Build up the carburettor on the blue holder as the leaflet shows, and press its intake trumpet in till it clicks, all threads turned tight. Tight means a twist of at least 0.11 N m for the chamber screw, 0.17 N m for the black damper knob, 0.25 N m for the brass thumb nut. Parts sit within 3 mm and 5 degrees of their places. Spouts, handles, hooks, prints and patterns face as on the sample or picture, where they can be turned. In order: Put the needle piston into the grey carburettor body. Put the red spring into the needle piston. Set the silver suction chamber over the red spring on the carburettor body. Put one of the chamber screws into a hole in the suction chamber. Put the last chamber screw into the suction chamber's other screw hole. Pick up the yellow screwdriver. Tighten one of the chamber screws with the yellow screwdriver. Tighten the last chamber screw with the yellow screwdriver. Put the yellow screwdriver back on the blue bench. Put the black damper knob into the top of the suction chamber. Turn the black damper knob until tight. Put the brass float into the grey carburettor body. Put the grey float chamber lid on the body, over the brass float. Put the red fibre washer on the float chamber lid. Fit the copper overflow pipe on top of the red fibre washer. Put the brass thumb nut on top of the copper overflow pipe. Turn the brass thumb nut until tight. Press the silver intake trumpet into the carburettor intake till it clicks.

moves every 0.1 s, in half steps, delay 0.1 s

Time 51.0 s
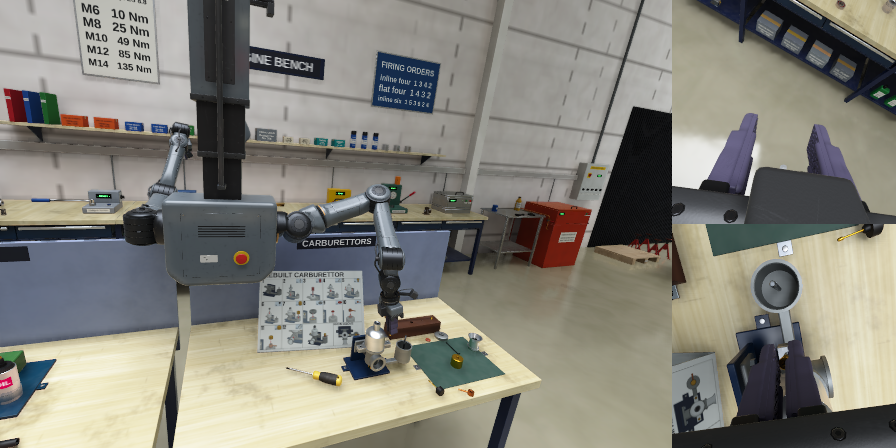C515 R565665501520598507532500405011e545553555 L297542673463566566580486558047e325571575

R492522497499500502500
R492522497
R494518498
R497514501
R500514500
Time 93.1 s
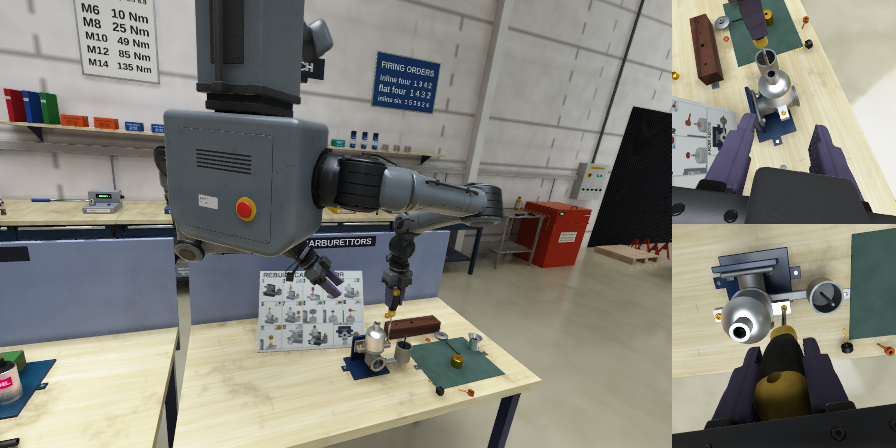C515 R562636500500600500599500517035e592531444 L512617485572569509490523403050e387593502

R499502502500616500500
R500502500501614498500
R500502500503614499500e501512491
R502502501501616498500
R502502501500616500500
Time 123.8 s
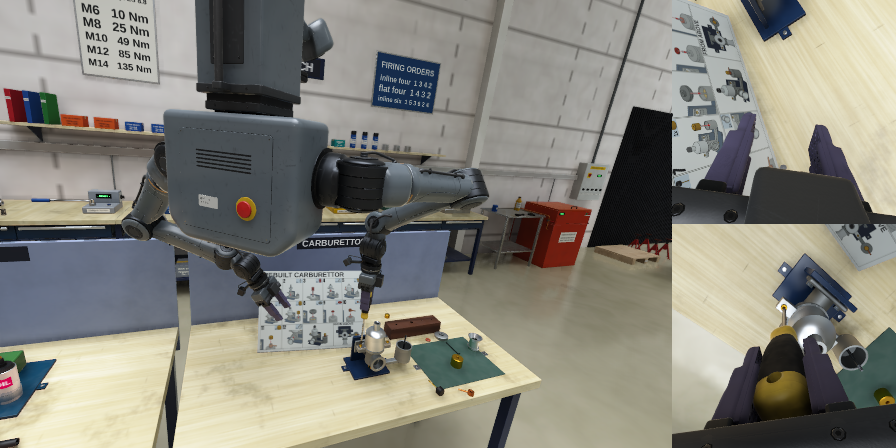C515 R536635491500600500522500597035e586522459 L466650496558581509469532410050e348577499

R500510500500546500500
R500504500500592500500
R500504500500610500500
R500504500500616500500
R500504500500616500500
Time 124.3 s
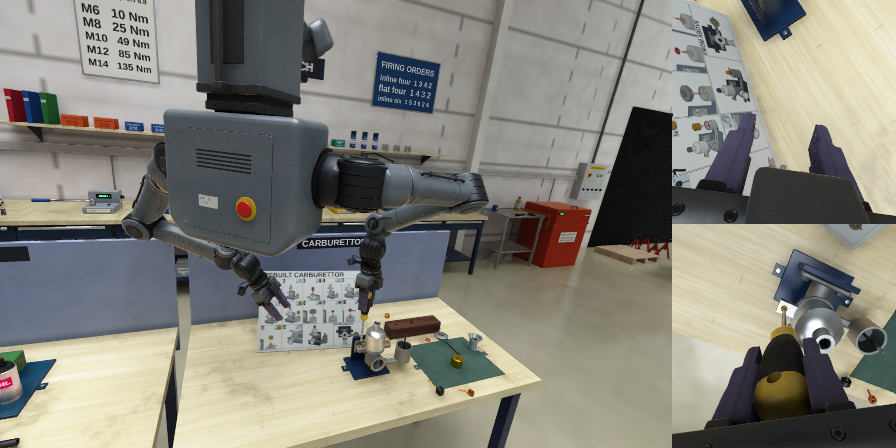C515 R536636492500600500576500565035e587527456 L466650496558581509469532410050e348577499

R501504498500616500500e506516487
R501504498500616500500
R500504500501616498500
R498504499501616498500
R500504500500618500500e500516493
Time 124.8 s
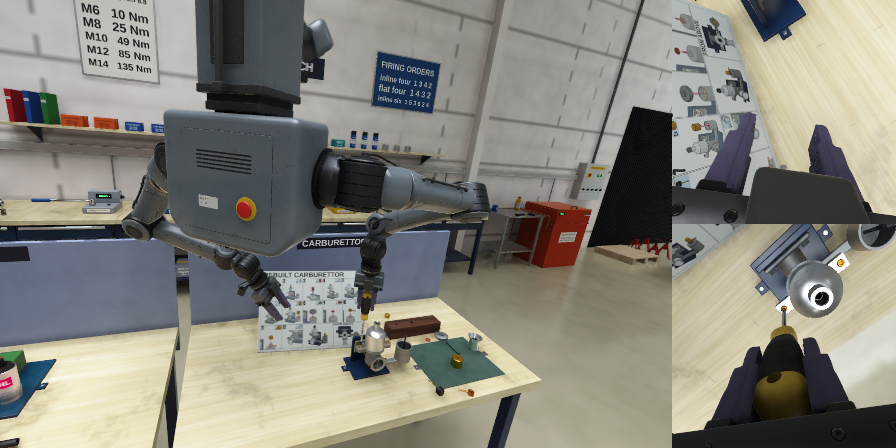C515 R536636491500600500592500462035e588532453 L466650496558581509469532410050e348577499

R500504500500616500500
R500504500500616500500e498506499
R500504500500616500500
R500504500500616500500
R500504500500616500500e499514494
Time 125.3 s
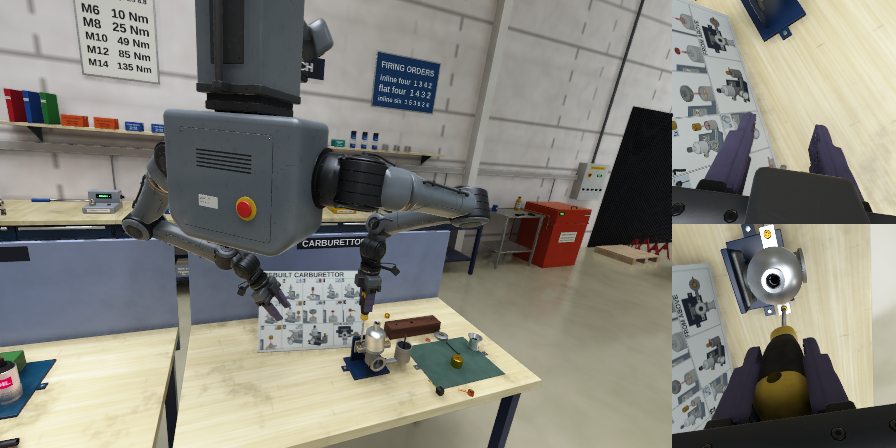C515 R536636492500600500508500400035e589535451 L466650496558581509469532410050e348577499

R500504500500616500500
R500504500500616500500
R500504500500616500500
R501504498500616500500e500512493
R501504498500618500500
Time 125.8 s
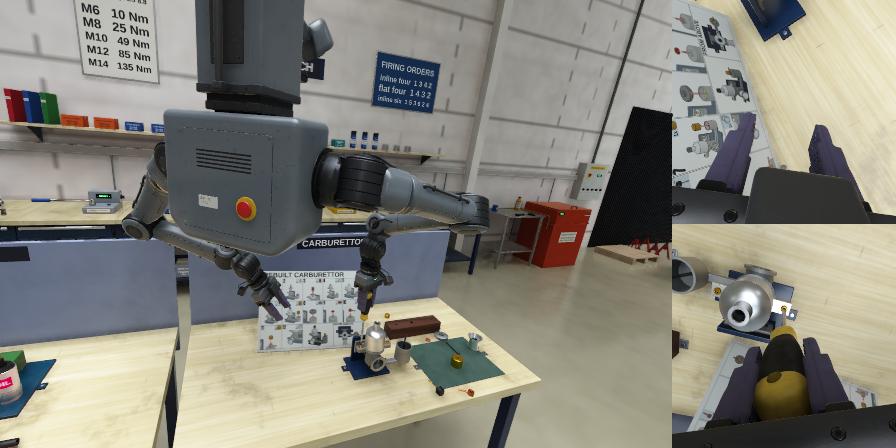C515 R536636492500600500415500447035e589538450 L466650496558581509469532410050e348577499

R501504498500618500500
R500504500500608500500
R500504500500568500500
hold
hold
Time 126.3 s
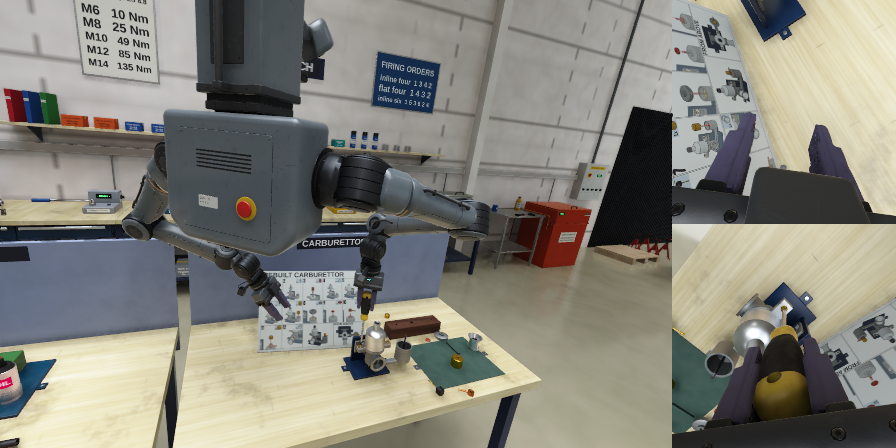C515 R536636492500600500404500528035e588542448 L466650496558581509469532410050e348577499

hold
R501496498e502492501
R501490498500494500500e503488502
R500490500500454500500e502488504
R499494502500410500500e501488506
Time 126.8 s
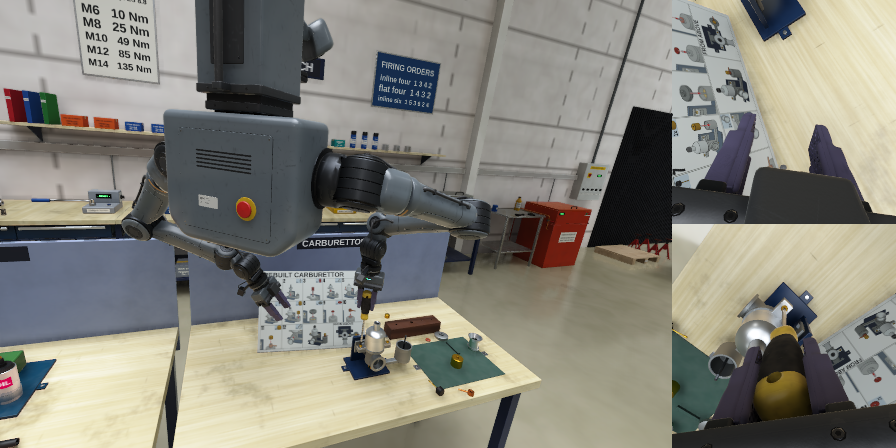C515 R536635492500600500401500514035e589540448 L466650496558581509469532410050e348577499

R499498502500392500500
R500500500500388500500
R500500500500388500500e500486507
R498500499500388500500
R500498500500388500500
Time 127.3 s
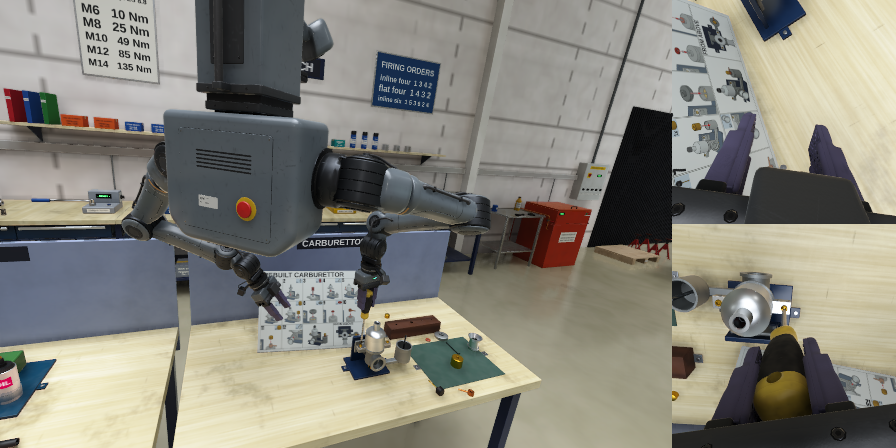C515 R536635492500600500431500428035e589537450 L466650496558581509469532410050e348577499

R500500500500388500500e499486509
R500500500500388500500
R500498500500390500500
R498498499500390500500e500484507
R500500500502388501500
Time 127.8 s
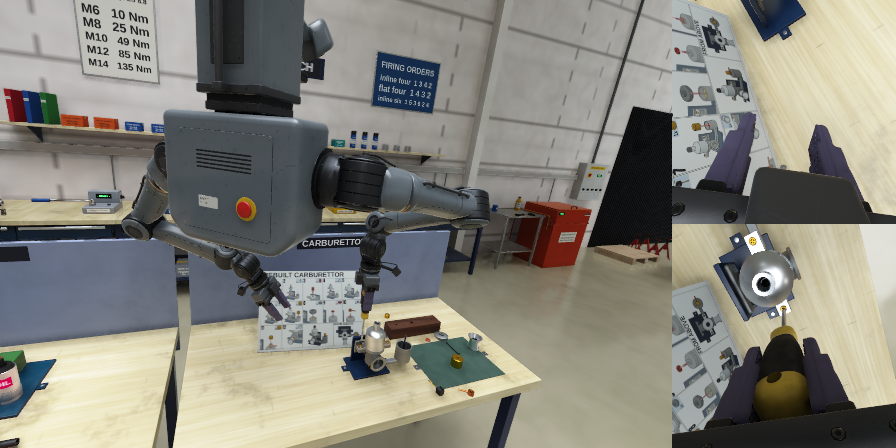C515 R536635491500600500540500408035e589533452 L466650496558581509469532410050e348577499

R500500500500388500500
R501500498500388500500e498480511
R500500500500388500500
R502498501500388500500
R500498500500388500500
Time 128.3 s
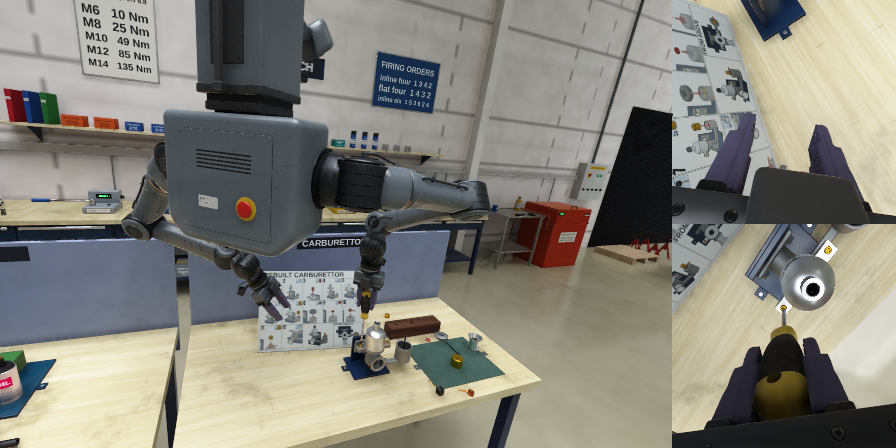C515 R536635491500600500598500481035e588529455 L466650496558581509469532410050e348577499

R500500500500388500500
R500500500500388500500e496484509
R502500501500388500500
R502500501500388500500e495480511
R500500500500396500500
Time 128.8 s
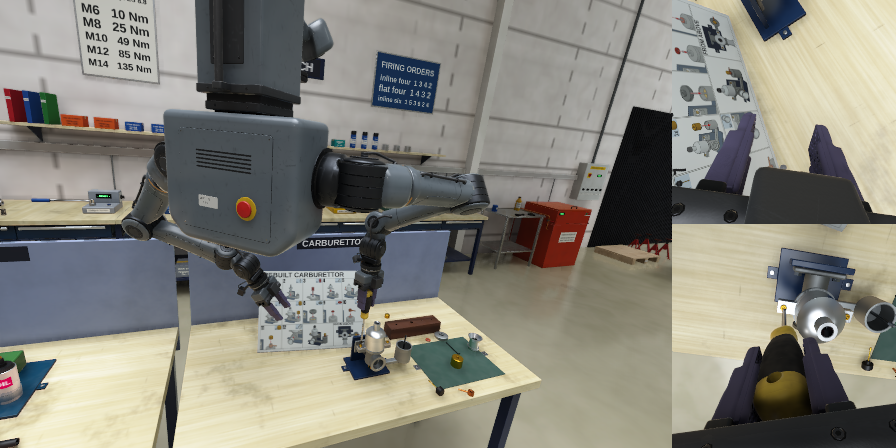C515 R536635491500600500564500577035e587524457 L466650496558581509469532410050e348577499

R500506500499436502500
R500512500499486502500
R500510500500544500500
R500504500500590500500
R500504500500610500500e504516491
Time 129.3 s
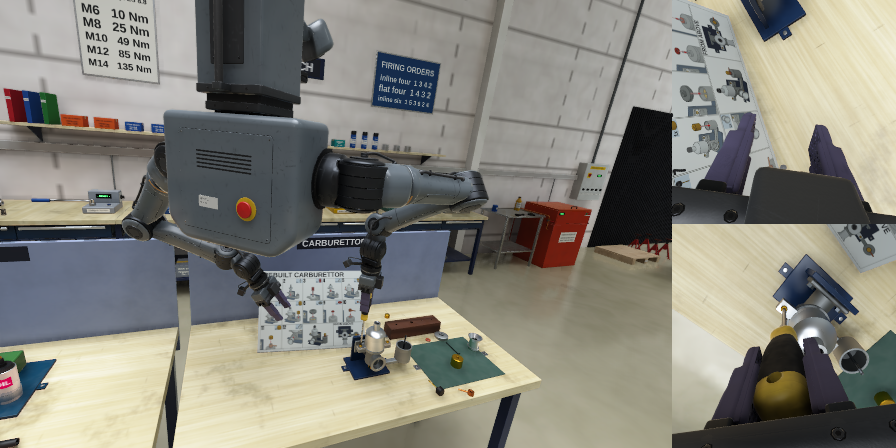C515 R536636492500600500560501580035e587526457 L466650496558581509469532410050e348577499

R498504499501614498500
R498504499501616498500
R501504498500616500500
R501504498500614500500e505516489
R500504500500614500500
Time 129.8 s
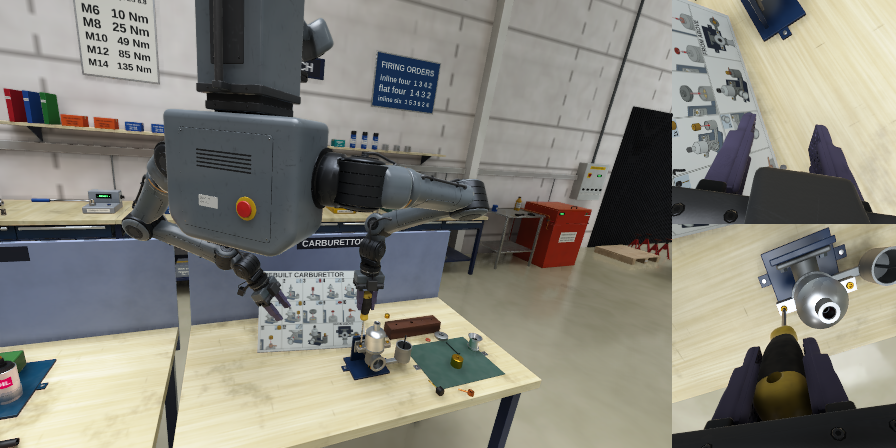C515 R536636492500600500600500496035e588530454 L466650496558581509469532410050e348577499

R500504500500614500500
R500504500500616500500
R500504500500616500500e500514493
R500504500500614500500
R500504500500614500500
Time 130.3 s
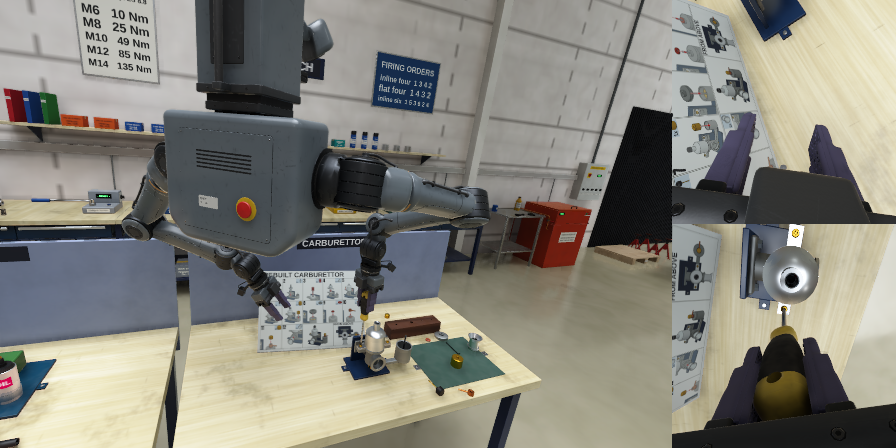C515 R536636492500600500544500410035e588534452 L466650496558581509469532410050e348577499

R500504500500614500500
R500504500500616500500e502510494
R500504500500616500500
R500504500500614500500
R501504498500614500500
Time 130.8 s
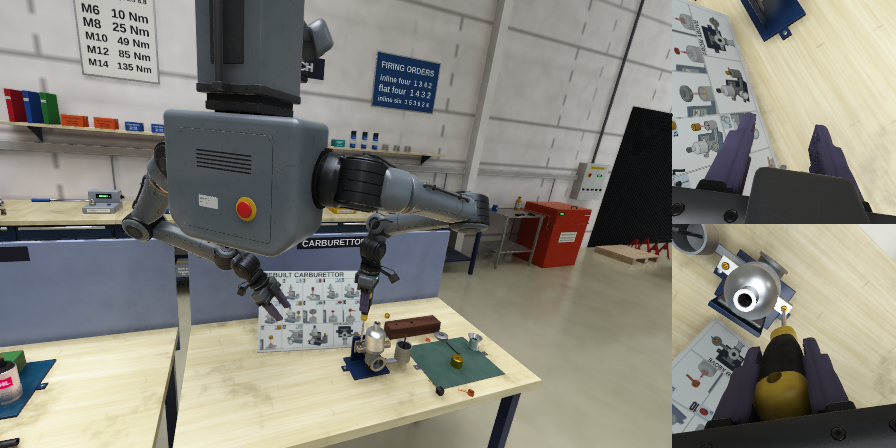C515 R536636492500600500441500419035e588538450 L466650496558581509469532410050e348577499

R501504498500616500500
R501504498500616500500e501512491
R500504500500614500500
R500504500500606500500
R501504498500568500500
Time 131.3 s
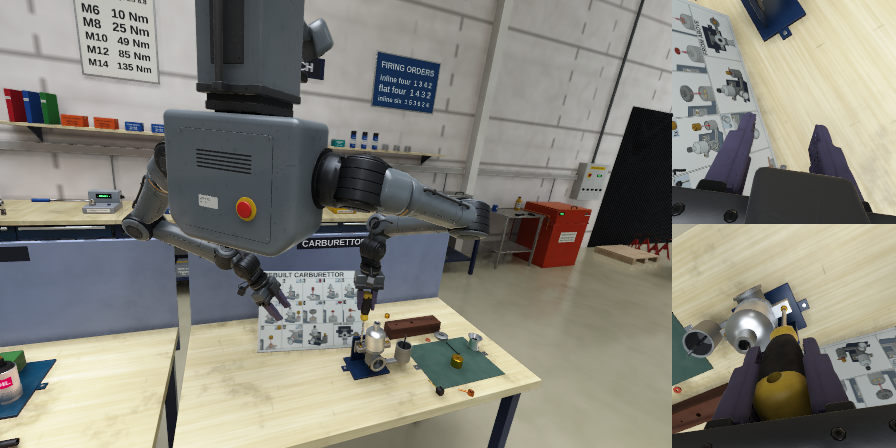C515 R536636492500600500401500512035e588542448 L466650496558581509469532410050e348577499

hold
hold
hold
R500496500
R500490500500494500500
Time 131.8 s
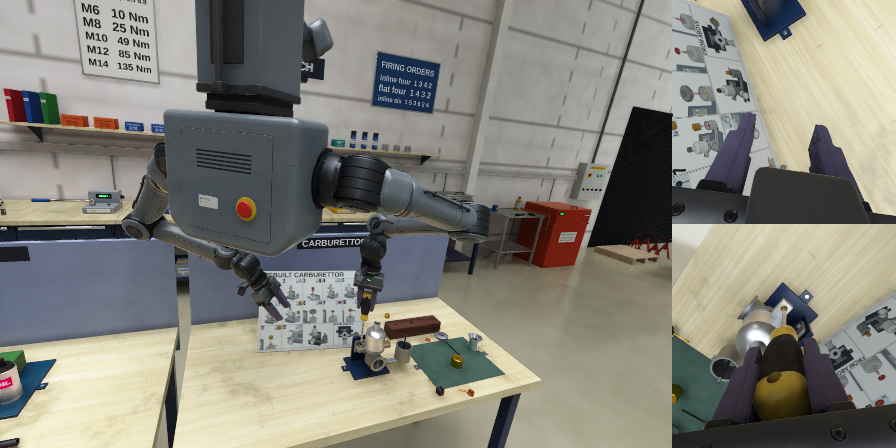C515 R536636492500600500405500531035e588542447 L466650496558581509469532410050e348577499

R500490500500454500500e500486507
R500494500500410500500e502482508
R499498502500392500500
R500500500500390500500
R500500500500390500500e500486507
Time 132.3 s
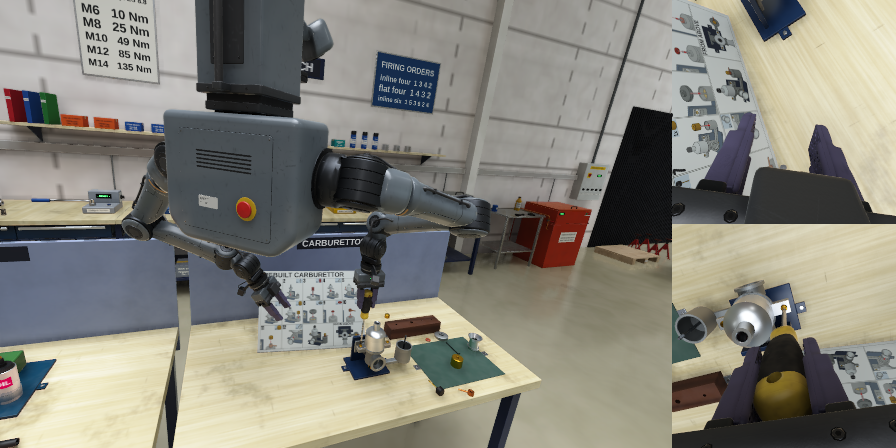C515 R536635492500600500410500456035e589539449 L466650496558581509469532410050e348577499

R500500500500388500500
R500498500500388500500
R501500498500388500500
R500500500500388500500e502482508
R500498500500388500500
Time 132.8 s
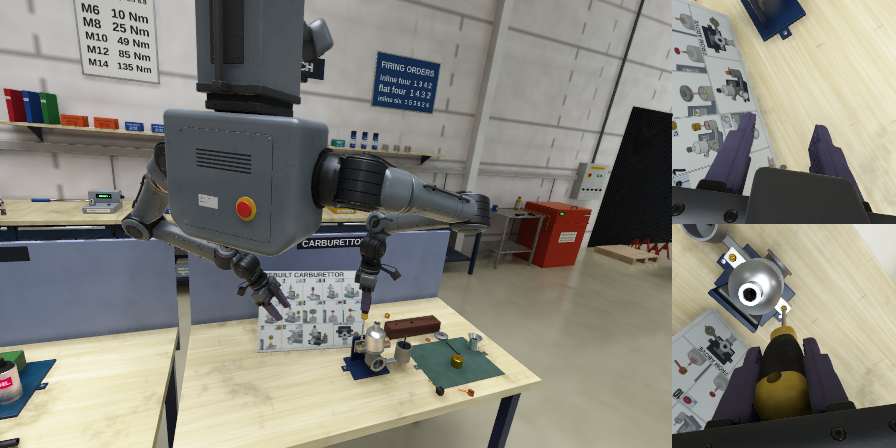C515 R536635492500600500496500400035e589536451 L466650496558581509469531410050e348577499

R500498500500388500500
R498500499500388500500
R499500502502388501500e500482507
R500500500502388501500
R501498498500388500500
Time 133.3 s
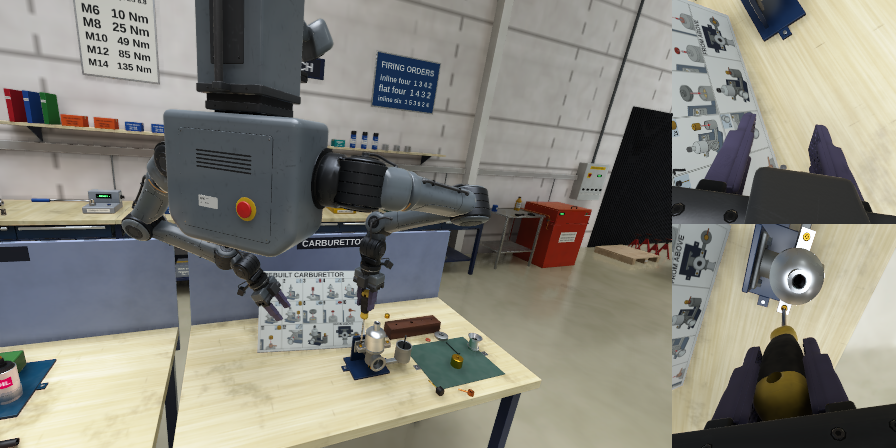C515 R536635492500600500586500448035e589532453 L466650496558581509469532410050e348577499

R501500498500388500500
R502500501500388500500e495484511
R500498500500390500500
R500498500500390500500
R500500500500388500500
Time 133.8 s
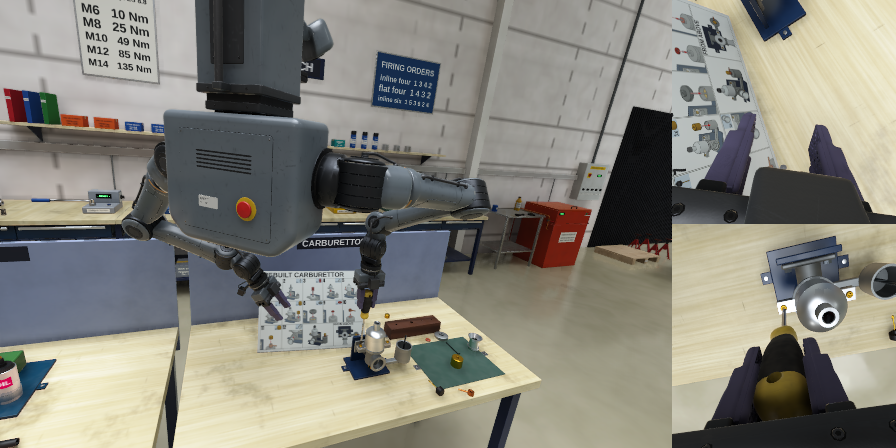C515 R536635491500600500581500559035e588528455 L466650496558581509469532410050e348577499

R502500501500388500500e495482511
R502502501500396500500
R500508500500434500500
R500512500500486500500
R498510499500544500500
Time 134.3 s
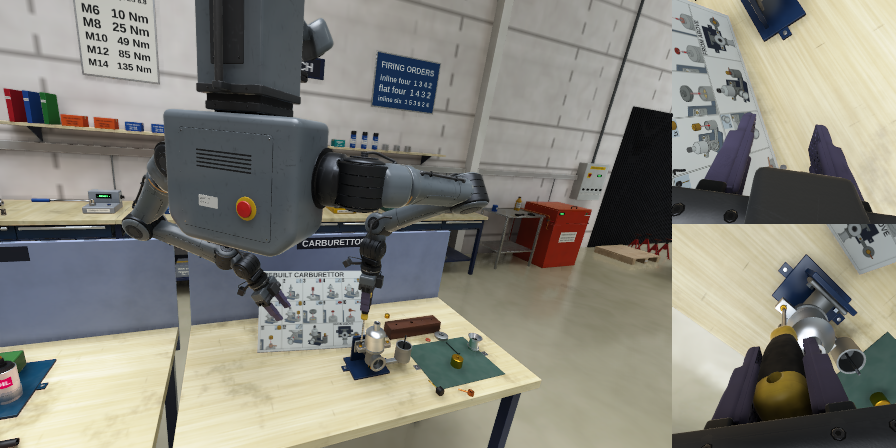C515 R536636491500600500534500594035e587526457 L466650496558581509469532410050e348577499

R500504500500590500500e502514494
R500504500500610500500
R500504500500614500500
R499504497501614498500
R499504497501614498500e505516489
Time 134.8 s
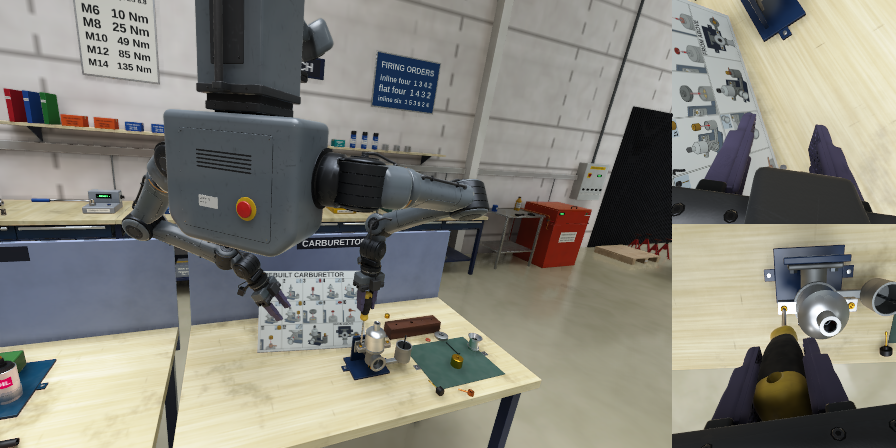C515 R536636491500600500597500525035e588530455 L466650496558581509469532410050e348577499

R500504500500614500500
R500504500500614500500
R500504500500614500500e501516491
R500504500500614500500
R500504500500614500500
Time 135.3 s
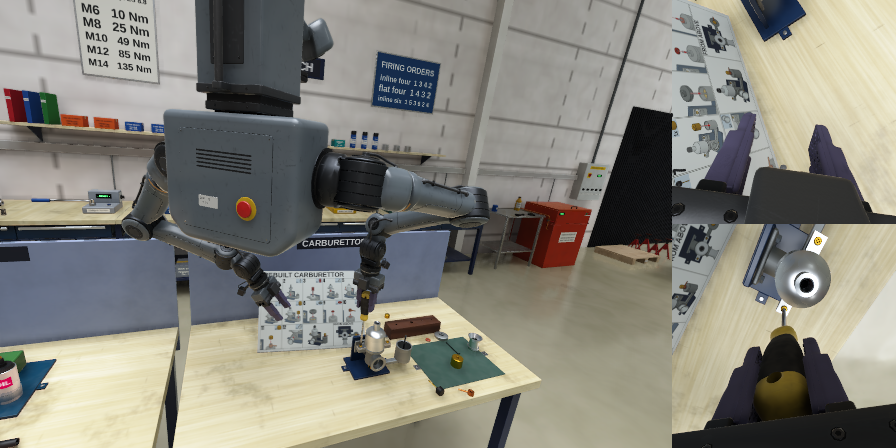C515 R536637492500600500569500427035e588534452 L466650496558581509469532410050e348577499

R500504500501616498500e504514491
R500504500500616500500
R502504501500614500500
R501504498500614500500e500512493
R501504498500614500500
